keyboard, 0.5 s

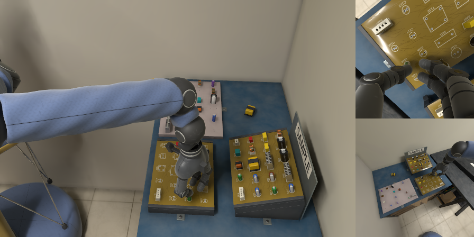R 48 870 653, 6 100 7, 65 -9 75, 11, tips 0 -16 176, 15 18 178, -15 17 178. Base. Camera 928, 0 67 74, 100 0 0

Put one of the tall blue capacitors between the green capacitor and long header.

> d3 r20 w4 z7 thumb 0 14 -4
